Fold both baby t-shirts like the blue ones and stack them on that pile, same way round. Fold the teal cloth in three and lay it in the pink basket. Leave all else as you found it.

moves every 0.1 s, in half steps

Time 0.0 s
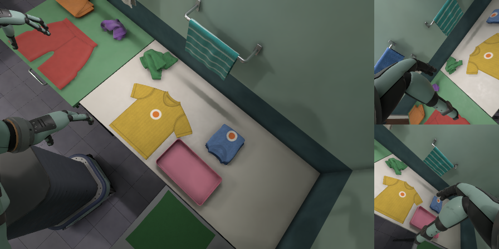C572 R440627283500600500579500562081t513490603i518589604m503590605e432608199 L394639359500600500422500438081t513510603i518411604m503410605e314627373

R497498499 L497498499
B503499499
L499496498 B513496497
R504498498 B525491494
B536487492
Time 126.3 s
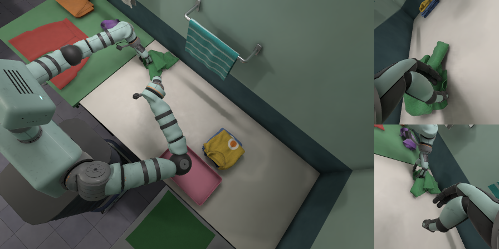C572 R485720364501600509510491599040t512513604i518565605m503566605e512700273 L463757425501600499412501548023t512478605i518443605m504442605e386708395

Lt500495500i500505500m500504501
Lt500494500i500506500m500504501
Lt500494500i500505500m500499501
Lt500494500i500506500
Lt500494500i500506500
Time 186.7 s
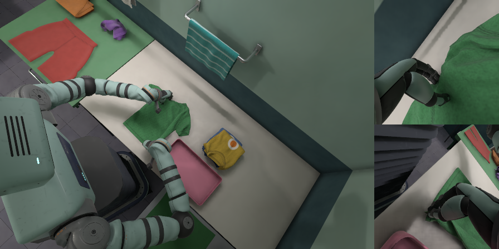C572 R480754296515598486428521566000t512534605i518540605m503540606e514700219 L496757366500600500425500434032t513483604i518438605m503439605e404721364

Lm500505500
Lt500496500i500504500m500505500
Lt500496500i500504500m500505500
Lt500496500m500505500
Lt500495500i500504500m500505500
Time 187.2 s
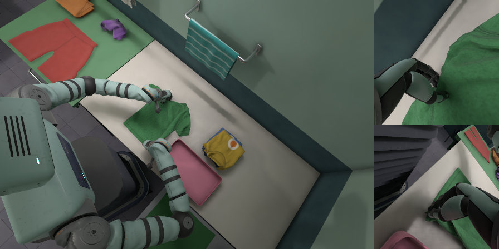C572 R480754295515598486428521566000t512534605i518540605m503540606e514700219 L496757365500600500424500434021t513478605i518444605m503446605e405721363

Lt500495500i500504500m500505500
Lt500495500i500504500m500505500
Lt500495500i500504500m500505500
Lt500494500i500504500m500505500
Lt500494499i500504500m500505500
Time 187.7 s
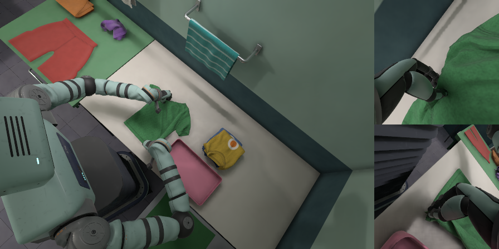C572 R480754295515598486428521566000t512534605i518541605m503540606e514700219 L496757365500600500424500434011t513474605i518449605m503453605e405721364

Lt500493499i500505500m500505500
Lt500493499i500505500m500506500
Lt500498500i500506500m500506500
Lt500498499i500507499m500502499
Li500508499
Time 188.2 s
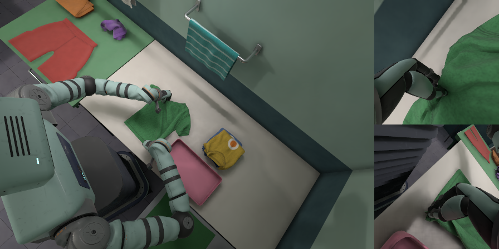C572 R480754295515598486428521566000t512534605i518541605m503540606e514700219 L496757366500600500424500434005t513473606i518454606m503458607e405721364

Li500508498
Lt500493499i499504499m500503499
Lt501478493i498511495m501508497
Lt504466484i497519490m501512494
Lt505460477i498525485m502514491
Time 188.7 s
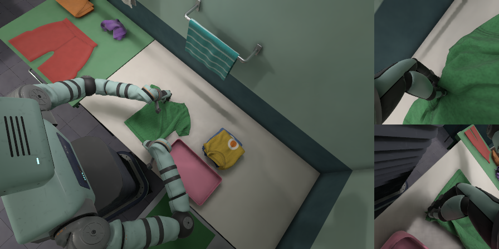C572 R480754295515598486428521566000t512534605i518541605m503540606e514700219 L496757365500600500424500434002t513472605i517457606m504458606e405721364

Lt505461478
Lt505462478
Lm501514492
Li497526485m502514492
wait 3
L497490499502500499500t505462478
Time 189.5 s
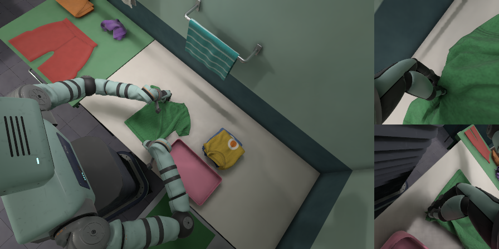C572 R480754295515598486428521566000t512534605i518541605m503540606e514700219 L496757365500600500424500434000t513471605i518456606m503459606e405721364

L496476497503500496500
L496462497506500493500
L494454496507500492500
L492450493507500492500
L491450491507500492500
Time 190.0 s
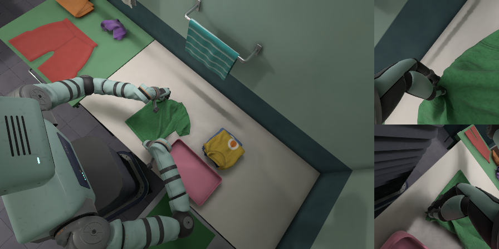C572 R480754296515598486428521566000t512534605i518541605m503540606e515700219 L495748365506600505425508435000t513470605i518457606m503459606e403721364

L491452491507500492500
L491454491507500492500
L493464490507500492500e500496504
L494474492506500493500
hold
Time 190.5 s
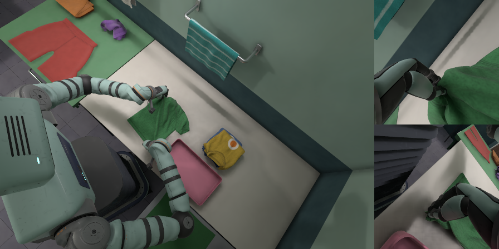C572 R480754296515598486428521566000t512534605i518541605m503540606e515700219 L494738363513599511425517435000t513470605i518457606m503458606e402720365

L497494499
hold
hold
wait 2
L497508499503498496500
L496522495507498492500
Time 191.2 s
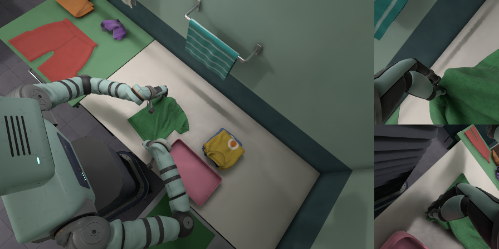C572 R480754296515598486428521566000t512534605i518541605m503540606e515700219 L493738363514598512426519435000t513470605i518457606m503458606e401721365

L491534491510500489500
L486540489513502485500
L481540483513500485500
L477534475510500489500
L472526469506500490500e471512489
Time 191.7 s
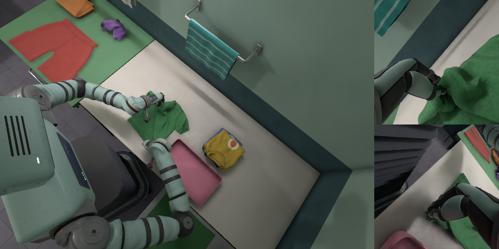C572 R480754296515598486428521566000t512534605i518541605m503540606e515700219 L490748360525594522429533438000t513470605i518456606m503458606e392725362

L469520466506500493500
L468516464
L468510464
L474504473
L483502482
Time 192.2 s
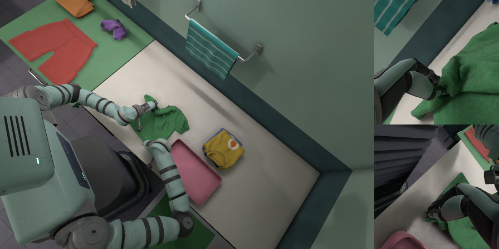C572 R480754296515598486428521566000t512534605i518541605m503540606e514700219 L482753351528593525430538439000t513470605i518456606m503458606e385729357

L490500489
hold
hold
hold
hold
L500496500498500501500t504463479
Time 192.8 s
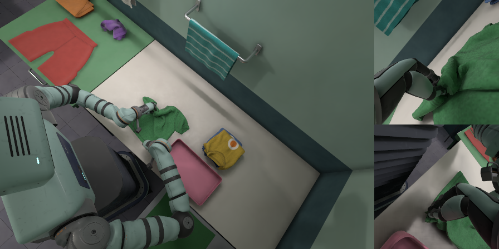C572 R480754296515598486428521566000t512534605i518541605m503540606e514700219 L481753349528593525430537439000t513470605i518456606m503458606e384729356

L501496502t503474488i498516492m501506495
L501496502499500503500t500497498i499494500m500490499
L501496502497500504500t499513500i500482500m500477501
L501496502497500504500t499517500i500481499m500480500
L501494502t499519500i500482498m501485499
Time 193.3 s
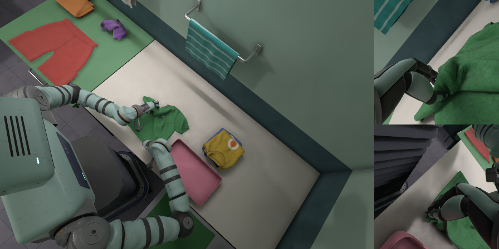C572 R480754296515598486428521566000t512534605i518541605m503540606e514700219 L481753350526594523429534438024t513477604i518443606m503440606e385729357

L501494502499500503500t500509500i500492499m500495499
L501496502497500504500t500502500i500498500m500499500
L501496502496500502500i500502501m500501500
L501494502496500502500e508494507
Li500501500
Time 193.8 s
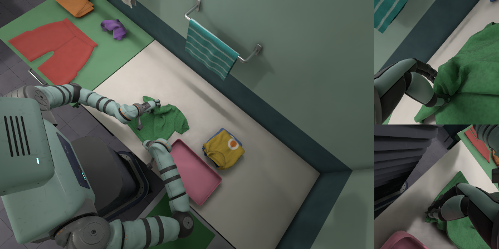C572 R480754296515598486428521566000t512534605i518541605m503540606e514700219 L482752351523595520428531437037t513485604i518436606m504436605e387729357

hold
L499498498
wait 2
L496480502498506505500
L493460503494512510500
L487448506489518514500
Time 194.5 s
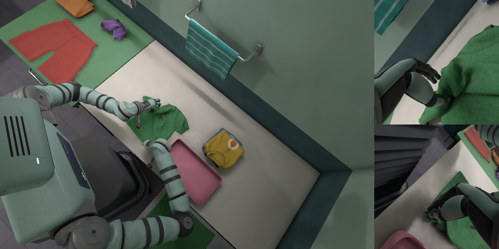C572 R480754296515598486428521566000t512534605i518541605m503540606e514700219 L481748351521596517425527440037t513485604i518436605m504436605e387727359

L484442508488524517500e506468541
L482450504490528516500e501460548
L478464501493530514500
L475474498494532511500
L473482495495534509500
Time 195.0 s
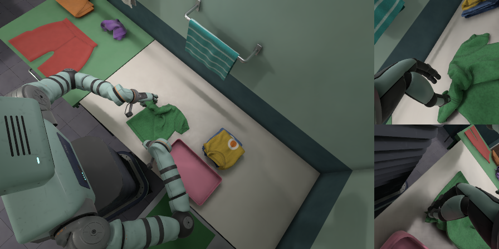C572 R480754296515598486428521566000t512534605i518541605m503540606e514700219 L476738352511599506410512458037t513485604i518436605m504436605e385717371

L471484494497534508500
L467488491498534510500
L467490487497534508500
L466490485499534507500
L464490484501534506500
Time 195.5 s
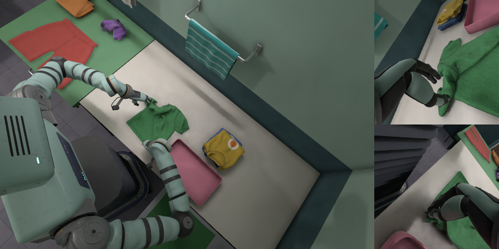C572 R480754296515598486428521566000t512534605i518541605m503540606e514700219 L467735349503600501400503493037t513485604i518436605m504436605e377707378

L463492482500534504500
L462494480499534503500
L463496478499532503500
L469498481499526503500
L479496488501518502500
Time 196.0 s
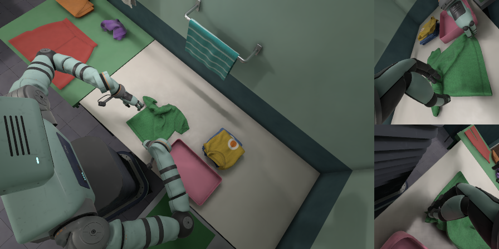C572 R480754296515598486428521566000t512534605i518541605m503540606e514700219 L457734344501600500403500524037t513485604i518436605m504436605e369700381

L488496493
L496498497500502500500
hold
hold
L498502490500508500500
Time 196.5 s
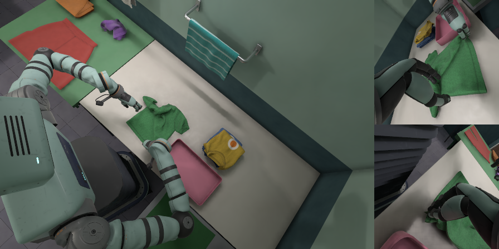C572 R480754296515598486428521566000t512534605i518541605m503540606e514700219 L456734344500600501404500527037t513485604i518436605m504436605e368699382

L495510480500516500500t500495500i500503500m500502500
L494520472500524500500t500499500i500501500m500501500e506520490
L493526466500530500500t500494499i500504499m500502499e508524489
L495532465500532500500t500501500i500499500m499500500e510524489
L494538468500530500500i500499500m500499500
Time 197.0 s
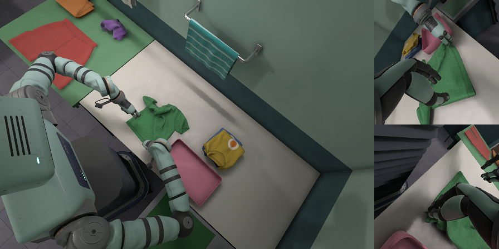C572 R480754296515598486428521566000t512534605i518541605m503540606e515700219 L454741336500600500413500549030t513481604i518439605m503438605e369704379

L494542472500528500500m500499501
L495546476500524500500
L497548484500518500500
L499548487500514500500
L498538492500510500500
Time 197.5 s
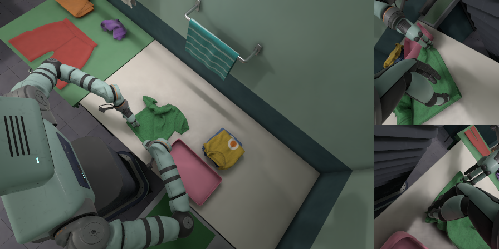C572 R480754296515598486428521566000t512534605i518541605m503540606e514700219 L453753331500600500424500565034t512484604i518438605m503437606e370710375

L498524496
L497512499
hold
L500504500501500502500
L500504500
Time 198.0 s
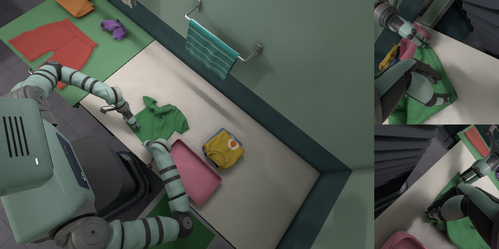C572 R480754295515598486428521566000t512534605i518541605m503540606e514700219 L454757330500600500427500568034t512484604i518438605m503438605e370711374

hold
Lt500497500i500501500m500502500
Lt500495500i500504500m500505500
hold
Lt500495500m500504500
Lt500495500i500503500m500504500
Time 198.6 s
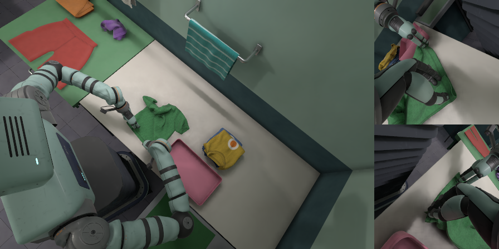C572 R480754295515598486428521566000t512534605i518541605m503540606e514700219 L454757330500600500427500568027t512481604i518441605m503442605e371711374

Li500503500m500504500
Lt501495500i500503501m500504501
Lt501495500i500503501m500504501
Li500504500m500504500
Lt500495500i500506500m500505500
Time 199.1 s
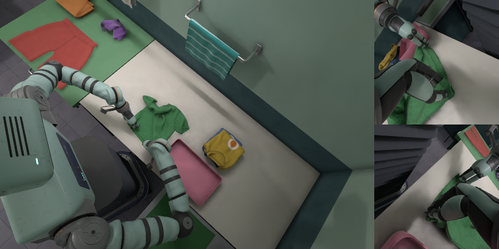C572 R480754295515598486428521566000t512534605i518541605m503540606e514700219 L454757330500600500427500568017t513475605i517445606m503448605e371711374

Lt500495500i500506500m500505500
Lt500495500i500505500m500505500
Lt500495500i500506500m500505500
Lt500495500i500505500m500505500
Lt500494500i500506500m500505500
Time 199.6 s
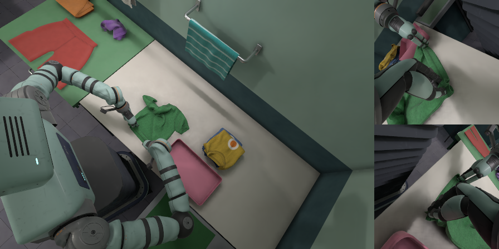C572 R480754295515598486428521566000t512534605i518541605m503540606e514700219 L454757330500600500427500568004t512470605i517453606m503455605e371711374

Lt500494500i500506500m500505500
Lt500493500i500507499m500506500
Lt500495499i500505499m500502500
Lt502480493i499513495m501507497
Lt504467483i497522489m501511493
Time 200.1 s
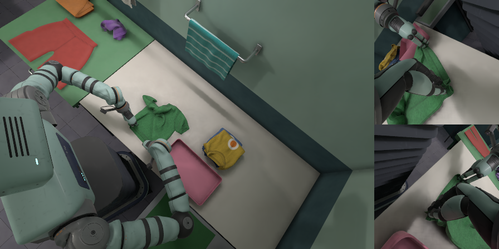C572 R480754295515598486428521566000t512534605i518541605m503540606e514700219 L454757330500600500427500568000t512469606i518457606m503458606e371711375

Lt506458475i496527484m501515491
hold
Li496525485
Lt506460476
hold
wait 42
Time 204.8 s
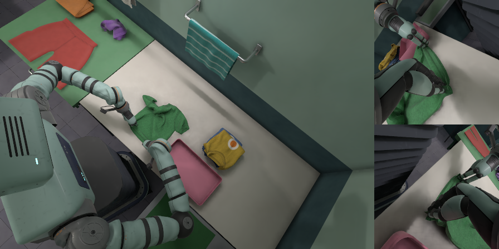C572 R480754295515598486428521566000t512534605i518541605m503540606e514700219 L454757330500600500427500568000t511466605i518460605m504459605e371711374

R503480507501500502500 L500484504
R508462516504502503500 L500460509500498500500
R515446526505502506500 L502436514500496500500e504470522
R518432534508502507500 L505420520500494500500e508460527
R521426539511502508500 L508416527499494498500
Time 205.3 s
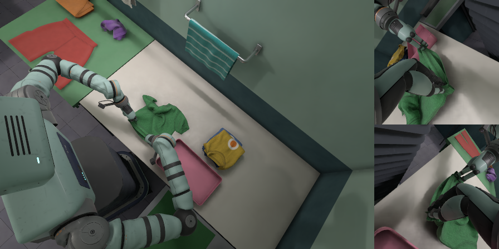C572 R483743302511599490428515568000t512534605i518541605m503540606e517694222 L454745334500600500425500566000t511466605i518460605m504459606e372704379

R520426542512504507500 L511418532500494496500
R520428543514504507500 L513420538499494494500
R523428544518504505500 L515424542499494494500
R525428544518504505500 L518426542500494491500
R525430544517504503500 L519426544500494491500e497466512
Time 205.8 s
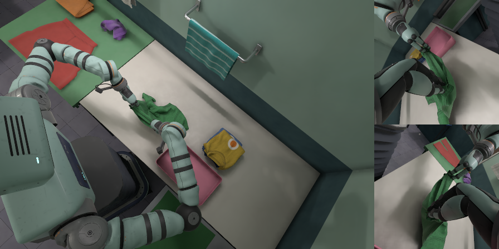C572 R490723315505600503430501572000t512534605i518541605m503540606e519687227 L459724345506600500421505561000t511466605i518460605m504459606e371689386

R522428543517506503500 L518426542500494491500e501466511
R522428543516506501500 L520426542500494491500e503464512
R523428540516506501500 L520426542500492491500
R525426539516508501500 L521426539500492491500
R525426539515508499500 L521426539502492490500
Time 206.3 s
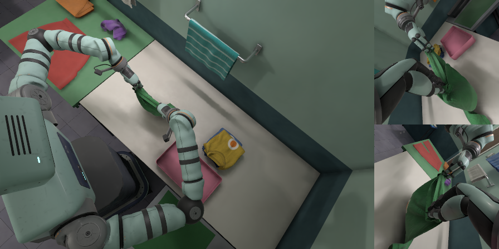C572 R496704328503598518435489575000t512534605i518541605m503540606e520679234 L465703357514599501418511556000t511466605i518460605m504459606e372679389

R523428540515508499500 L521428541503492492500
R524428542515510499500 L522428543501494493500
R527430543514510498500 L524430542500494491500
R529430542514508498500 L526432541502492490500
R529432544513508499500 L527432543502490490500
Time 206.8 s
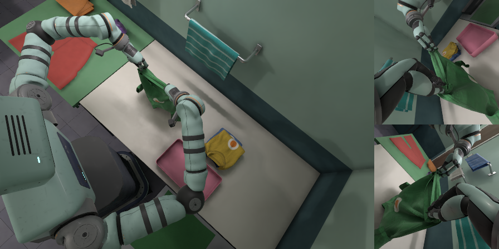C572 R504684341506595530441479578000t512534605i518541605m503540606e519671242 L472684370522598503415517550000t511466605i518460605m504459606e376671391

R529432544513510499500 L527432543502490490500
R530434545514510498500i496475485 L528434545502492490500
R534438548514508498500 L531436547504492489500
R539444550514508496500 L536442547505494491500
R544452552515510495500 L542452551506496495500
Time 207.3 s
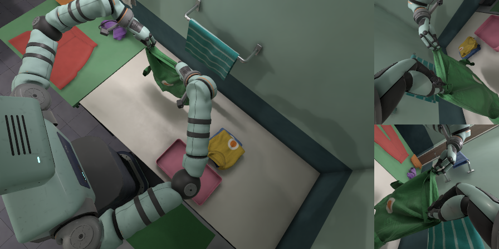C572 R513667355510591540446471579000t512534605i518541605m503539606e514661254 L481667384530595507414524545000t511466605i518460605m504459606e385666392

R547462553514510496500 L546462551506496495500
R540474543511506495500 L539474541506498495500
R526486527509504496500 L527484529505498497500
R512492512505504497500 L512492512
L502494499
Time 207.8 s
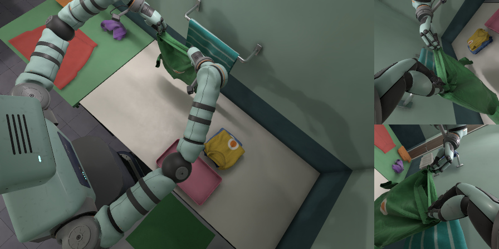C572 R523662366514587547450466579000t512534605i518541605m503539606e507656264 L490661395532594510413524544000t511466605i518460605m504459606e396664391

hold
hold
hold
hold
R499498494
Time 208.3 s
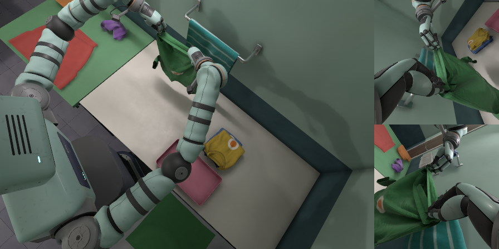C572 R523661366515587547450466579000t512534605i518541605m503539606e507656264 L490661395532594511413524544000t511466605i518460605m504459606e396664391

R498496492
hold
hold
hold
hold
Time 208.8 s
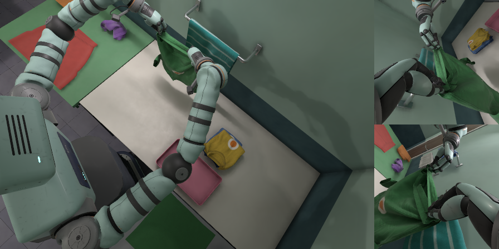C572 R523661366515587547450466579000t512534605i518541605m503539606e507656264 L490661395532594511413524544000t511466605i518460605m504459606e396664391

hold
hold
hold
hold
hold
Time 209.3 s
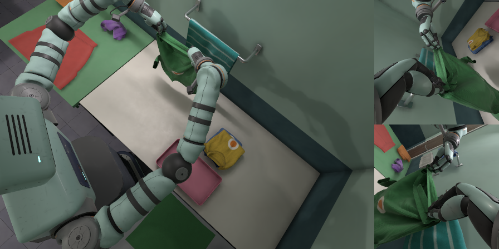C572 R523661366515587547450466579000t512534605i518541605m503539606e507656264 L490661395532594511413524544000t511466605i518461605m504459606e396664391

hold
hold
hold
hold
hold
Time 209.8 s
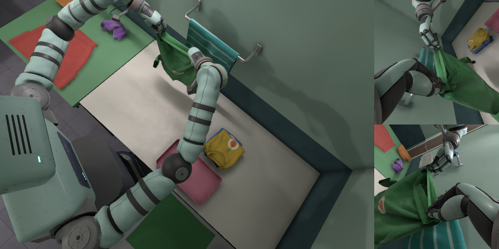C572 R523661366515587547450466579000t512534605i518541605m503539606e507656264 L490661395532594511413524544000t511466605i518461605m504459606e396664391

hold
hold
R505514502502500499500 L506508504
R513532509 L513522514
R516550515504502498500 L516538519
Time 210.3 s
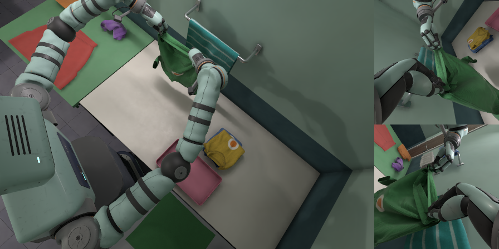C572 R524665367515587547450465579000t512534605i518541605m503539606e506658265 L491664396532594511413524544000t511466605i518461605m504459606e397665391

R514564516 L514550516
R506570504 L507558506
R496572491500500500500 L497562495501500502500
R484568479496498502500 L486560480500502504500
R477560469493496503500 L477554469498502505500
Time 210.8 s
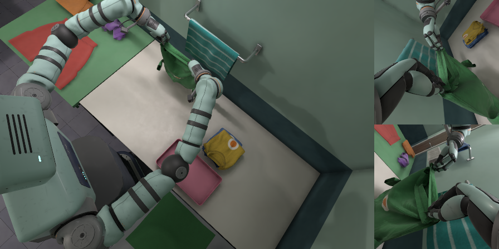C572 R525685368515587547450466579000t512534605i518541605m503539606e507670264 L492681397530595510413523544000t511466605i518461605m504459606e395674391

R466542456490494502500 L464542457497504508500
R455526446486492504500e526522457 L455528446497506508500e462516500
R450520440485490505500 L450520442495506509500
R450520440485490505500 L450522442495506509500
R454524444486490504500 L452528445496506511500
